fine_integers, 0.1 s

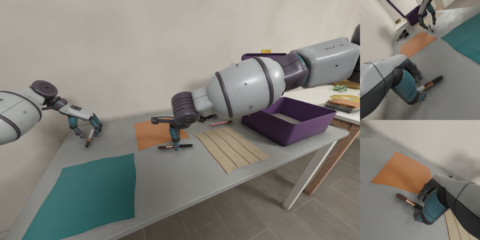R 756 -142 833, 1 1 -100, 99 -17 1, 40, tips 21 28 153, 30 88 155, 6 88 154. L 951 274 834, 1 0 -100, -8 100 0, 39, tips 21 -28 153, 30 -88 154, 6 -88 154. Base. Head -16 28. Camera 278 -25 1212, 85 -24 -47, -28 -96 0
75608,-14245,83284,24000,20217,206,4009,2143,2775,15307,2969,8822,15456,596,8826,15426,95094,27371,83373,-1197,31304,56,3922,2146,-2832,15284,2964,-8796,15429,584,-8792,15426,0,0,0,-2805,4852

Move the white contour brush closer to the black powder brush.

75608,-14245,82884,23999,20220,204,4000,2161,2758,15308,2965,8831,15453,593,8749,15429,95094,27371,83074,-1196,31304,56,3944,2206,-2855,15302,2960,-8805,15426,585,-8826,15496,1,5,-2,-2805,4852
